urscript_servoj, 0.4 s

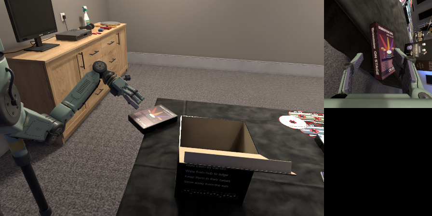R joints -113 42 37 86 94 101 -2, 446 509 55, 81 -23 -55, 37 -54 76, 75. Torso joints 618. Camera 669 -347 531, -10 86 -49, 99 14 3
servoj([-1.9668, 0.7280, 0.6542, 1.4998, 1.6490, 1.7640, -0.0354])
rq_move(95)
set_torso([0.618])

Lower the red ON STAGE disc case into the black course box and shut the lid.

servoj([-1.9063, 0.8044, 0.6511, 1.1521, 1.4103, 1.8450, 0.0475])
